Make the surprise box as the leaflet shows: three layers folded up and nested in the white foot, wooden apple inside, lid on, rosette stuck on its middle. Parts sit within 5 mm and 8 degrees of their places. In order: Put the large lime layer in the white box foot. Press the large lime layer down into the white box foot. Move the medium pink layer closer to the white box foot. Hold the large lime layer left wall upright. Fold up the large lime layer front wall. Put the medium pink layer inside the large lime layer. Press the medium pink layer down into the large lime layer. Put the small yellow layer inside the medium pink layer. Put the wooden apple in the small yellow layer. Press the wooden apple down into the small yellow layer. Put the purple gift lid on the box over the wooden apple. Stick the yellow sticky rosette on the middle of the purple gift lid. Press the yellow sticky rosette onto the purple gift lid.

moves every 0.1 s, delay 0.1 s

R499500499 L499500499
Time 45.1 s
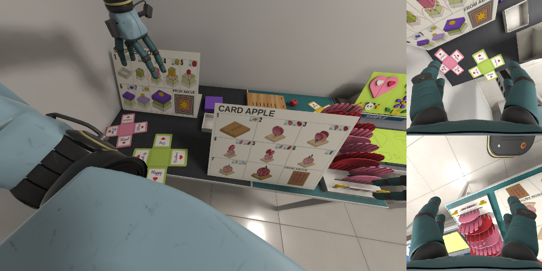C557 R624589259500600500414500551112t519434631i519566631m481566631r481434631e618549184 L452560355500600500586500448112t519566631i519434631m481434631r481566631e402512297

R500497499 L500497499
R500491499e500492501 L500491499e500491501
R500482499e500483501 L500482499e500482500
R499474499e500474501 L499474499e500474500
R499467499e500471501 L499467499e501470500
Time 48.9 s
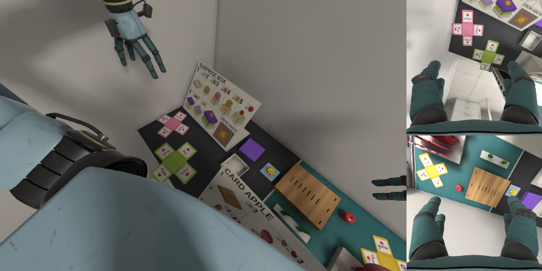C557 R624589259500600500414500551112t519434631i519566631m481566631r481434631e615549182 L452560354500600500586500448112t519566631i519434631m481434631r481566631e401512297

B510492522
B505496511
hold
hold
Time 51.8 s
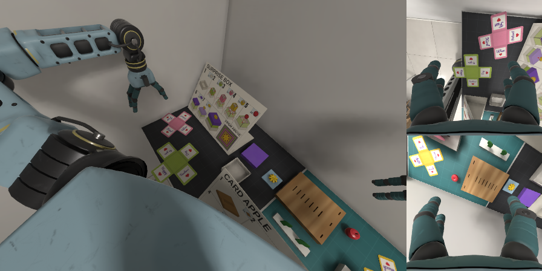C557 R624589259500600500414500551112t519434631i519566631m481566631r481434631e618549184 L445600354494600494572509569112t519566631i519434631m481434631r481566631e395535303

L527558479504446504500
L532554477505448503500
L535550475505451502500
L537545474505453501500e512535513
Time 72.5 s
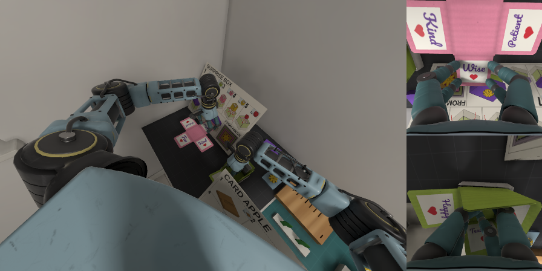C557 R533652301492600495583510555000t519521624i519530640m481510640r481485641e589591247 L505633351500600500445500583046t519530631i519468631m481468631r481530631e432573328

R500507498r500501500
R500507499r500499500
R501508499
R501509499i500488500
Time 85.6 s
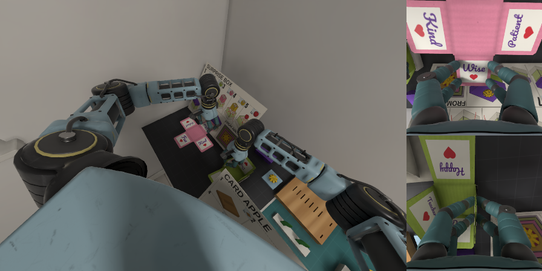C557 R531648310484598490449500586000t519497630i519508630m481507631r481496631e586585255 L505633351500600500445500583046t519530631i519468631m481468631r481530631e432573328

R504498501
R502497500
R501497499
hold
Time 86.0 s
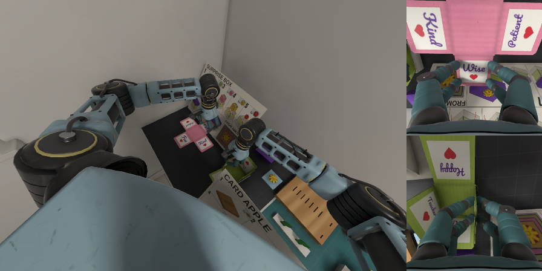C557 R532647310484598490449500586000t519497630i519508630m481507631r481496631e586584254 L505633351500600500445500583046t519530631i519468631m481468631r481530631e432573328

hold
R500499498t500524483m500463469
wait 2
R499497498502500497500e501495503
R499495498504500495500
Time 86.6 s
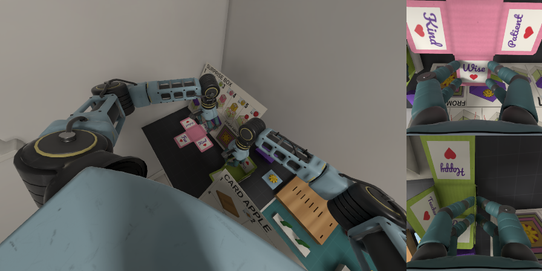C557 R532647310485598491449500586000t519497630i519508630m481507631r481496631e586584254 L505633351500600500445500583046t519530631i519468631m481468631r481530631e432573328

R499494499505500492500
R499494499505500492500
R500495499504500492500
R501496500504500493500
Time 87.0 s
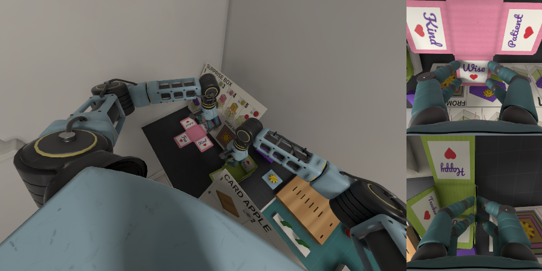C557 R531646310492600495449500586000t519497630i519508630m481507631r481496631e587582256 L505633351500600500445500583046t519530631i519468631m481468631r481530631e432573328

R502498500503500494500
R503499500503500495500
hold
R501500499
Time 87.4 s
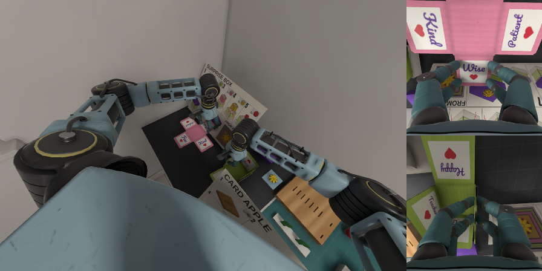C557 R532645310499600499449500586000t519497630i519508630m481507631r481496631e586581257 L505633351500600500445500583046t519530631i519468631m481468631r481530631e432573328

hold
hold
R501500499499500502500 L494509501
R501501499498500505500 L486519505
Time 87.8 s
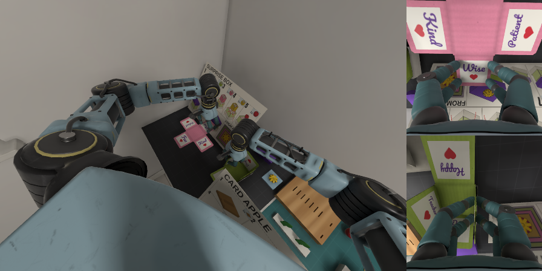C557 R532645311500600499449500586000t519497630i519508630m481507631r481496631e586581257 L505633351500600500445500583046t519530631i519468631m481468631r481530631e432573328

R501502499496500507500 L477532509
R500502498495500509500 L471540512
R500503499495500510500 L469543513
R501504499495500510500 L471542512
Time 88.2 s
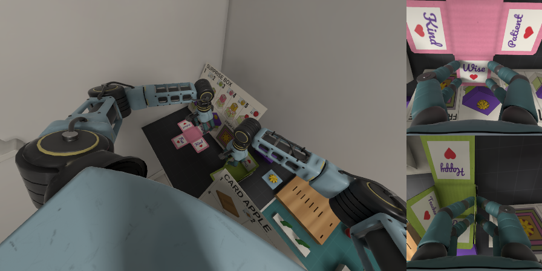C557 R532646311494600496449500586000t519497630i519508630m481507631r481496631e586582256 L499642354500600499445501583046t519530631i519468631m481468631r481530631e428574326

R501504499495500509500t500524484 L478535508
R502504498496500507500 L486527505
L492521502
L495519500
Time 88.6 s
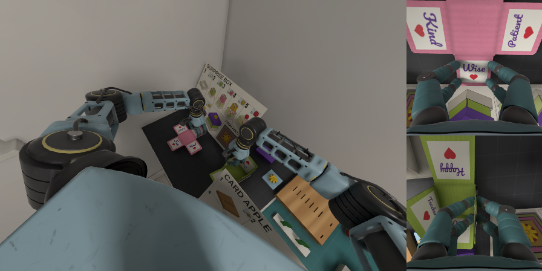C557 R532647310483598490449500586000t519497630i519508630m481507631r481496631e587583255 L491654357500600499445501583046t519530631i519468631m481468631r481530631e426577324

R500500499500500501500 L498518499
L499516499
L500511499t500497499i500506499m500506499r500496499
Lt500505500i500497500m500497500r500504500
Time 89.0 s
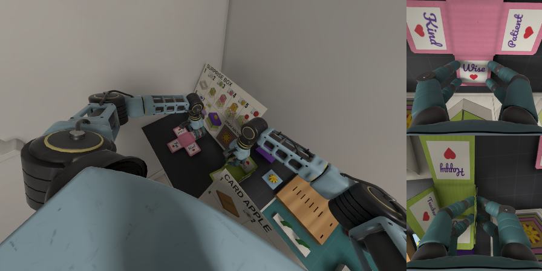C557 R532647310482598489449500586000t519497630i519508630m481507631r481496631e587584254 L490660358500600500445501583046t519530631i519468631m481468631r481530631e427579324

Lt500510500i500491500m500492500r500510500
Rt500524485r500537467 L500500499t500511500i500490500m500490500r500511500
Lt500507500
Lm500496500r500504500
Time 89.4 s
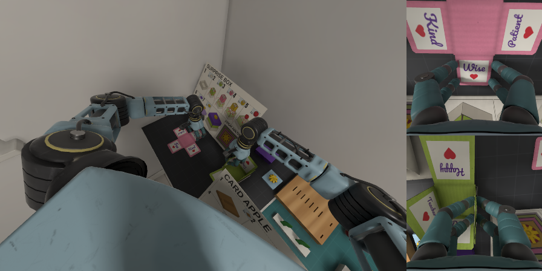C557 R532647311481598489449500586000t519497630i519508630m481507631r481496631e587584255 L490662358500600500445500583060t519539631i519462631m481463631r481537631e427579323

hold
L500497499
L500486499
L501474497
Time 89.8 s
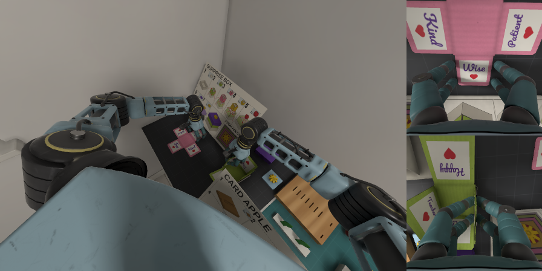C557 R532647311481598489449500586000t519496630i519508630m481507631r481496631e587584255 L490662358500600500445500583066t519541631i519459631m481459631r481541631e427579323

L501466489498500497500
L502466477494500494500t500494500i500506500m500506500r500494500
L503474462489500488500t500488500i500512500m500512500r500488500
L504484449485500483500t500488500i500512500m500512500r500488500
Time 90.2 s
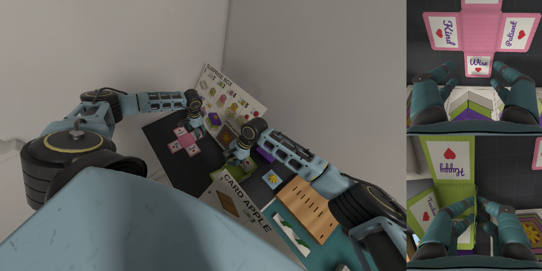C557 R532647310481598489449500586000t519496630i519508630m481507631r481496631e587584254 L490653355503600498445503583064t519540631i519460631m481460631r481540631e423576323

L505492439481500478500t500498500i500503500m500503500r500497500
L506496434478500475500t500494499i500509498m500509498r500491498
L506497432475499472500t500498500i500502500m500503500r500498500
L506498431474499471500t500495499i500507499m500507499r500493499
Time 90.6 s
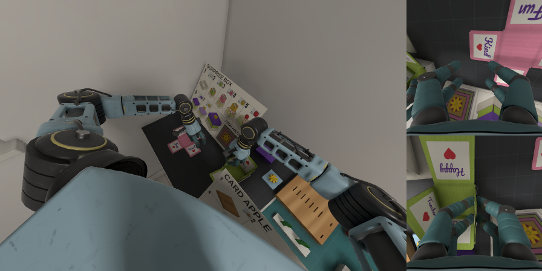C557 R532647311481598489449500586000t519496630i519508630m481507631r481496631e587584255 L492649338524595480449530580045t519531631i519470631m481470631r481530631e413573318

L506497431473499471500t500499500i500502500m500502500r500498500
L507498431474499471500i500500501m500499500r500501500
L509501433476499473500t500501501i500498501r500502501
L512505437479499476500e497515489
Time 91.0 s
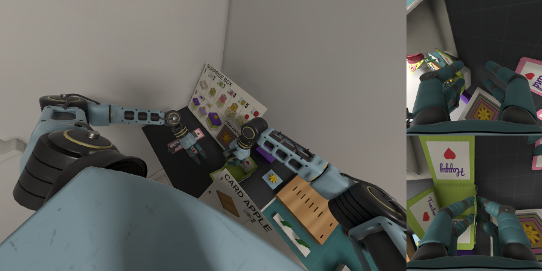C557 R532647311481598489449500586000t519496630i519508630m481507631r481496631e587584255 L495648312554570453466569564037t519527631i519474631m481474631r481526630e405571312

L514509448483499481500
L514511461488499486500
L511509476493499492500
L506505487
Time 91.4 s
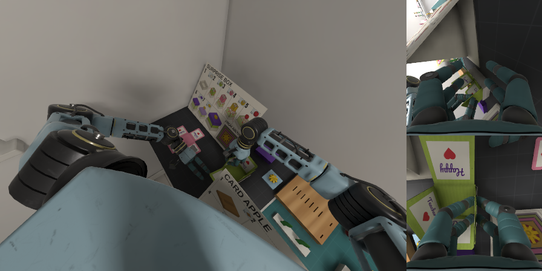C557 R532647311481598489449500586000t519496630i519508630m481507631r481496631e587584255 L499650297566549443481584551039t519528631i519473631m481473631r481528631e405577309

hold
hold
hold
hold
L507500493
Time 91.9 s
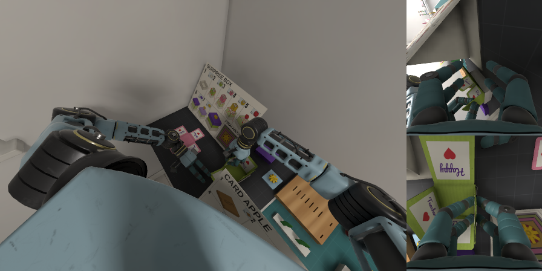C557 R532647311481598489449500586000t519496630i519508630m481507631r481496631e587584255 L501651294568546442483586548039t519528631i519473631m481473631r481528631e406579309

L514499487
L519499483
L521497482
L518493486500500499500
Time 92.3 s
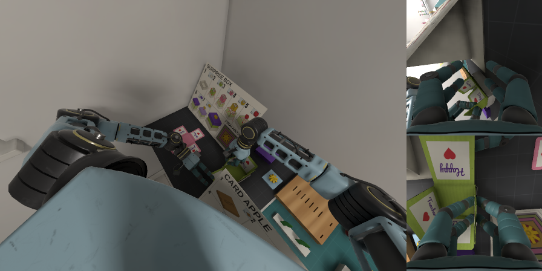C557 R532647311481598489449500586000t519496630i519508630m481507631r481496631e587584255 L505651291568546442483586548039t519528631i519473631m481473631r481528631e407581309

L513489491501499498500
L510484497502498497500
L509481500503497496500
L512479503504496495500
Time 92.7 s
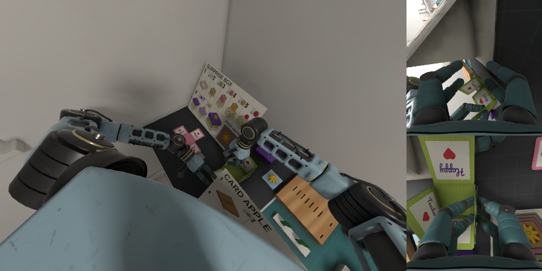C557 R532647311481598489449500586000t519496630i519508630m481507631r481496631e587584255 L509648288569545444484586549039t519528631i519473631m481473631r481528631e408582309

L515479505505496494500
L519482507505495493500
L521485509505495493500
Rt500523485m500462468 L522490509505495494500
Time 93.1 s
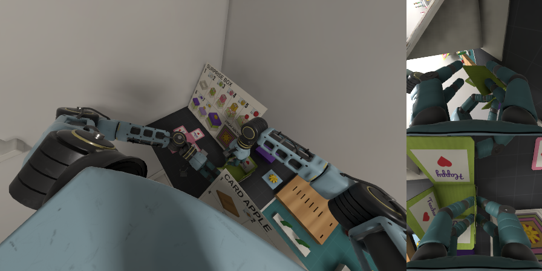C557 R532647311481598489449500586000t519496630i519507630m481507631r481496631e587584255 L514642291575543449487584553039t519528631i519473631m481473631r481528631e407580310

L521494509505495495500
L518497508505496495500
L515499506504497496500
Lr500499499
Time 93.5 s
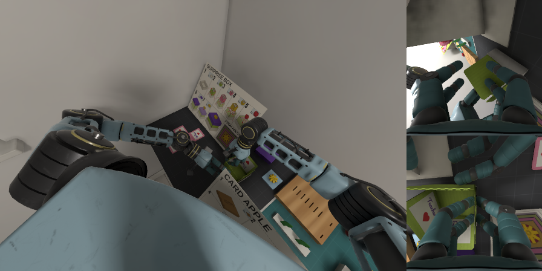C557 R532647311481598489449500586000t519496630i519507630m481507631r481496631e587584255 L521640294579541455490582556039t519528631i519473631m481473631r481528631e409582310

L504500501
L495500499502502500500
L486501499503505500500t500505500i500494500m500494501r500506500
L478503501505510500500r500507500
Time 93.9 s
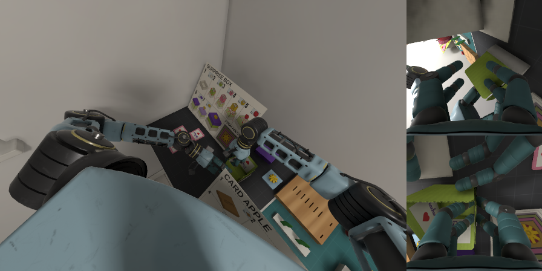C557 R532647311481598489449500586000t519496630i519507630m481507631r481496631e587584255 L522640295580541456491581558039t519528631i519473631m481472631r481527630e410583310

L474506504507514501500m500495500r500508500
L476511509509518501500r500506500
L481514513510520501500
L488512511507515501500
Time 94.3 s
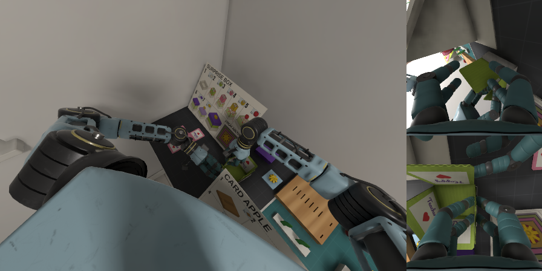C557 R532647311481598489449500586000t519496630i519507630m481507631r481496631e587584255 L514642296572545448500576565049t519533631i519467631m481467631r481534630e408581310

Lr500499501
hold
Lr500498500
hold
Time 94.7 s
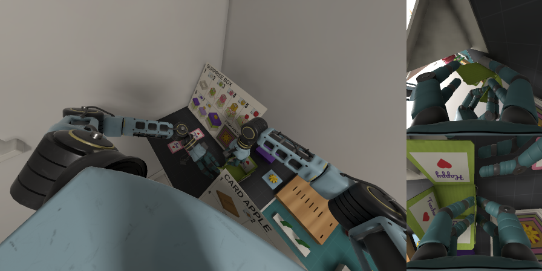C557 R532647311481598489449500586000t519496630i519507630m481507631r481496631e587584255 L511645299566548443506573568049t519533631i519467631m481467631r481534631e410581311

Lr500499500
L501501501503501500500
L501503504507503500500
L502506506513505500500
L503508506518507499500
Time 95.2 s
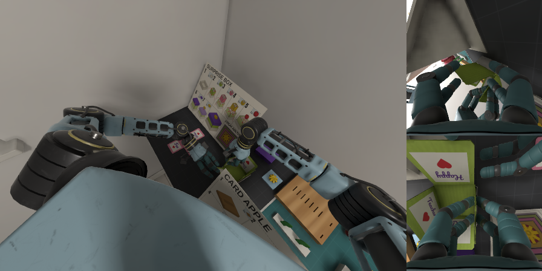C557 R532647311481598489449500586000t519496630i519507630m481507631r481496631e587584255 L511646300565550443508570571049t519533631i519467631m481467631r481533631e411581312

L505509505522508499500
L506510503523508499500m500502500
L508511501524508500500m500506500
L510512498524508500500
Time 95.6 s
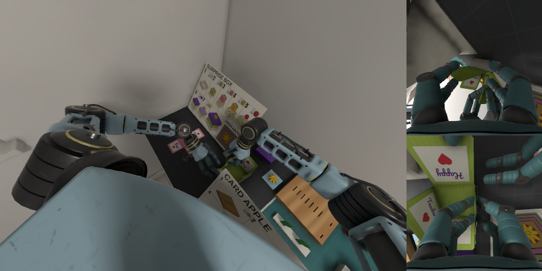C557 R532648311482598489449500586000t519496630i519507630m481507631r481496631e587584255 L513649302561562451515552584049t519533631i519467631m481464631r481533631e412581313

L510510497523508500500m500502500
L508510496520507500500
L506510496515505500500
L505510497
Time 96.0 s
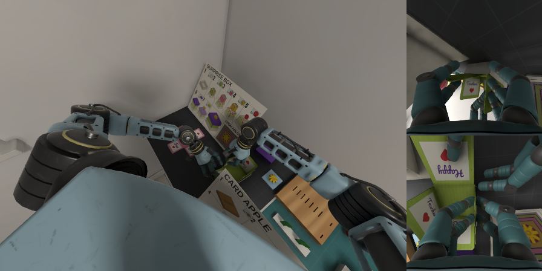C557 R532647311481598489449500586000t519496630i519507630m481507631r481496631e587584255 L515653301557573462523530593049t519533631i519467631m481467631r481533631e414582314

L503508497
L502507497
L501506498
hold
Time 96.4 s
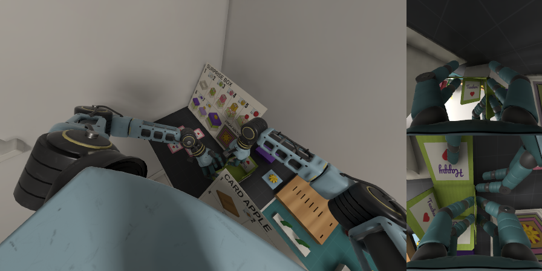C557 R533648311482598489449500586000t519496630i519507630m481507631r481496630e587584255 L516655301558574465525525593051t519533631i519466631m481467630r481533631e415583314

R500498499500500500500 Li500502499
R499497498501500497500 Lm500501502
R499495499503500495500 Li500503499
R500495499504500494500
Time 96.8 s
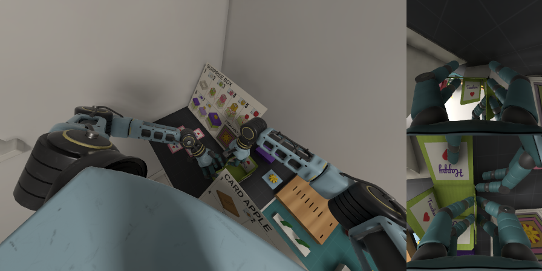C557 R533648311483598489448500586000t519496630i519507630m481507631r481496630e587583255 L516655301558573464525526593051t519533631i519466631m481467630r481533631e415583314

R501495500504500494500
R503496500503500495500 L501504499
R503497501503500496500t500523486i500463471r500538466 Li500502500
R503498501
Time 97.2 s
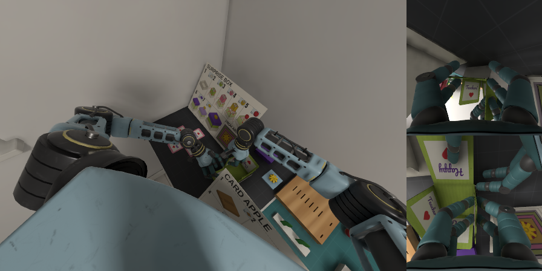C557 R533646311490599493449501586000t519496630i519507630m481507631r481496631e587582256 L517655301559573464525526593049t519533631i519468631m481467631r481533631e415583314

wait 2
Li500499500m500500502
R502499501
hold
Li500499500
L499503499t500506500i500493499m500493501r500505500
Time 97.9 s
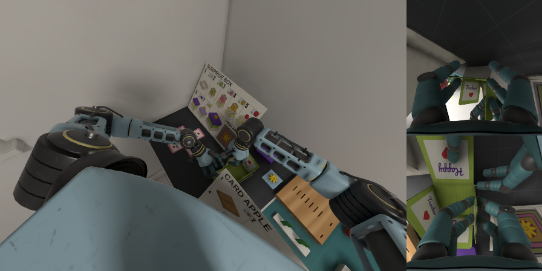C557 R533646311491599494449501586000t519496630i519507630m481507631r481496631e587582256 L517655301559572464525526593048t519533631i519468631m481468631r481533631e415583314

L496498500t500508500i500488499m500489501r500508500
L491492504t500507500i500487499m500488501
R501499500500499501500 L481485512501500504500i500490499m500487500
R499500498499499503500 L473481522501498505500i500497500m500496499
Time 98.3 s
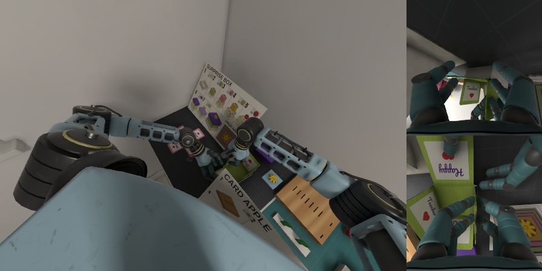C557 R533646311491599494449500586000t519496630i519507630m481507631r481496631e587582256 L515654302558574465524526594066t519540631i519458631m481459632r481540631e414583314

R497500496497500505500 L469483532500494510500i500502501m500501499
R496501495497500506500 L471486541500490516500m500503499
R496502495496500506500 L476490545500487520500
R496503496497500506500 L482494546501485522500i500502500
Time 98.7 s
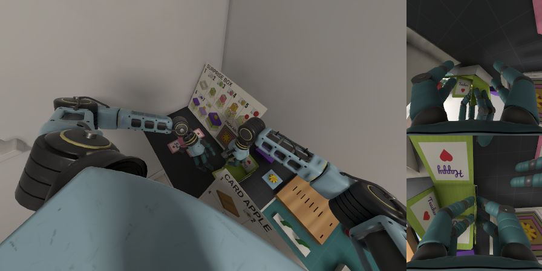C557 R532647310486599492448500586000t519496630i519507630m481507631r481496630e587583255 L505649313551580469515528595067t519541631i519458631m481458631r481541631e409575314

R497503497 L486496544501483522500
R498502497498500503500t500518490i500470480m500469477r500531476 L487497543502482522500
Rt500506497i500489495m500488494r500512494 L488497541504481522500
R499501498t500499500i500501500m500501500r500499500 L488497541505481521500
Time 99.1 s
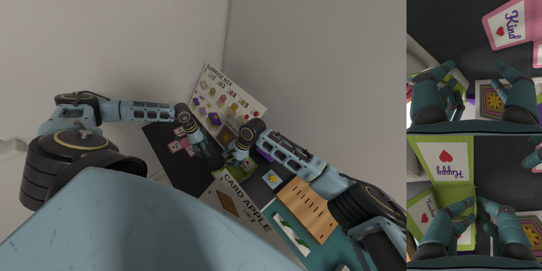C557 R531647310482598489448500586000t519496631i519507630m481507631r481496630e587584255 L500648328535591477490528596066t519541631i519459631m481459631r481541631e411573317

Rt500497500i500503500m500503500r500497500 L488498541506481520500
Rt500495500i500505500m500504500r500495500 L488498543507481520500
Rt500482500i500517500m500517500r500482500 L487498545508481519500
R501498499t500471500i500528500m500528500r500471500 L487497547509481518500
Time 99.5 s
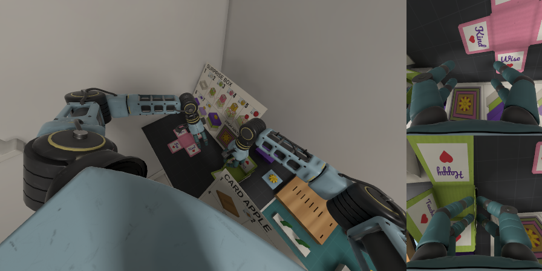C557 R531648309481598488448501586005t519491631i519512631m481511631r481491631e586584255 L495648342517598489465517592065t519541631i519459631m481459631r481541631e416574320

R503490501500500501500t500465500i500535500m500535500r500464500 L487498543508483515500
R506480502500500502500t500464500i500538500m500537500r500462500 L489498537507487512500e518499510
R509472503499501503500t500469499i500532499m500532499r500466499 L493499524505492508500
R511469503498501503500t500481499r500477499 L496498512503496504500
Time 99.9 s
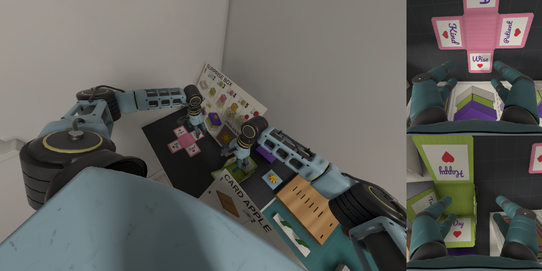C557 R532644310480597488448500585087t519448632i519551632m481550633r481451632e587583255 L491648356502600498447503585065t519541631i519459631m481459631r481541631e422574323

R512474499498501503500t500491499i500510499
R512481495
R513489491499500502500e513494493
R514494488499500502500 L501500499
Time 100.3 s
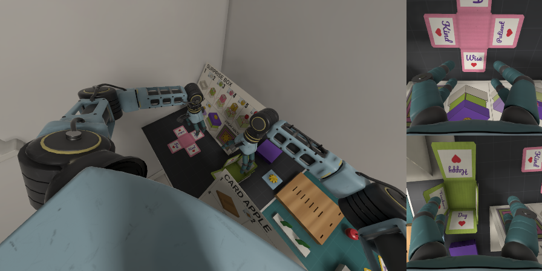C557 R535636310477596486449500586112t519434631i519566631m481565631r481434631e590581254 L490647358500600500445500584065t519541631i519459631m481459631r481541631e423574324

R514497487499500502500
R513499486498500502500
R513499486
R512499486499500501500 L500499498
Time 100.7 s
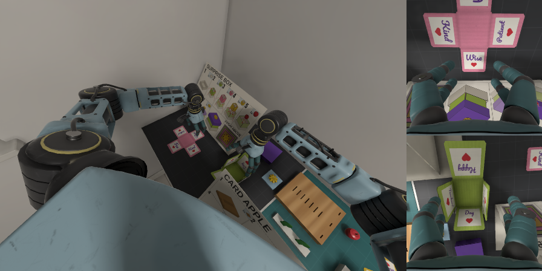C557 R539635306475596485449500586112t519434631i519566631m481565631r481434631e595580250 L490648358500600500445500584065t519541631i519459631m481459631r481541631e423574324

hold
R505500494
hold
hold
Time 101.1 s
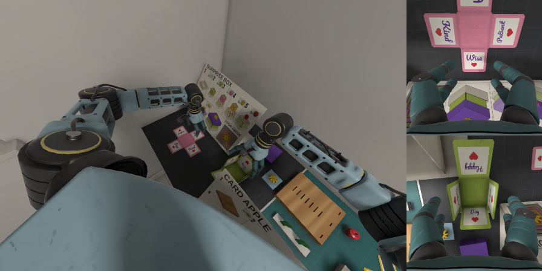C557 R542635304474595485449500586112t519434631i519566631m481565631r481434631e598580248 L490648358500600500446500584065t519541631i519459631m481459631r481541631e423574324

hold
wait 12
R498507497
R496515496t500506500i500494500m500494500r500506500
R494522495500499500500t500513500i500488500m500488500r500512500
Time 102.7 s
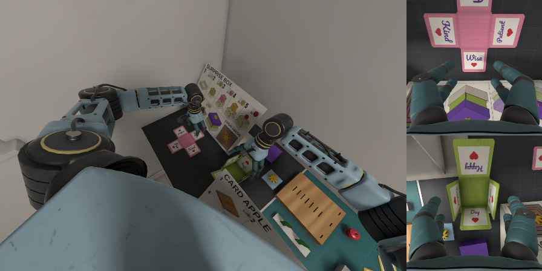C557 R542636303474595485449500586112t519434631i519566631m481565631r481434631e598580247 L490648358500600500446500584065t519541631i519459631m481459631r481541631e423574324

R493524495t500512500i500489500m500488500r500512500
R493524495501499500500t500512500i500489500m500489500r500511500
R493523494501499500500t500505500i500489500m500490500r500511500
R496517496t500505500i500496500m500496500r500504500
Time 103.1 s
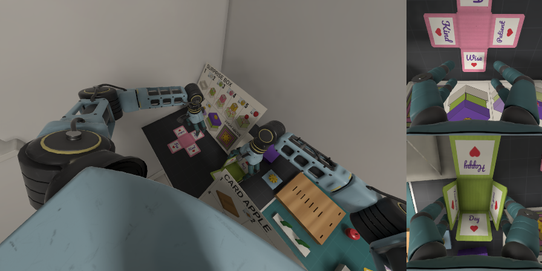C557 R540643302474595484448500586090t519448631i519554632m481553631r481446631e596583247 L490648358500600500446500584065t519541631i519459631m481459631r481541631e423574324

R498509497t500504500i500496500m500496500r500504500
Rt500501500i500500499m500499500r500500499
Rt500510500i500484500m500483500r500517500
Rt500521499i500467497m500467497r500533497
